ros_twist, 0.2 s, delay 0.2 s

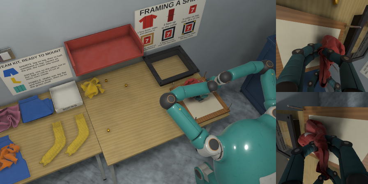R 510 -68 115, 42 1 -91, -90 -12 -41, 1, tips 0 -9 143, 12 9 145, -12 9 145. L 484 50 117, 42 0 -91, 90 10 42, 0, tips 0 6 142, 12 -8 144, -12 -8 145. Base. Camera -243 817 1491, 53 -25 -81, -41 -91 1

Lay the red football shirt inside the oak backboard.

right_twist: {linear: {x: -0.071, y: -0.001, z: -0.069}, angular: {x: 0.03, y: 0.01, z: -0.11}}
right_gripper: {position: 0.000}
right_thumb: {thumb_x: 0.000, thumb_y: 0.000, thumb_z: 0.000}
right_index: {index_x: 0.000, index_y: 0.000, index_z: 0.000}
right_middle: {middle_x: 0.000, middle_y: 0.000, middle_z: 0.000}
left_twist: {linear: {x: -0.066, y: 0.002, z: -0.073}, angular: {x: 0.04, y: 0.00, z: -0.11}}
left_gripper: {position: 0.000}
left_thumb: {thumb_x: 0.000, thumb_y: 0.000, thumb_z: 0.000}
left_index: {index_x: 0.000, index_y: 0.000, index_z: 0.000}
left_middle: {middle_x: 0.000, middle_y: 0.000, middle_z: 0.000}
cmd_vel: {linear: {x: 0.000, y: 0.000}, angular: {z: 0.00}}
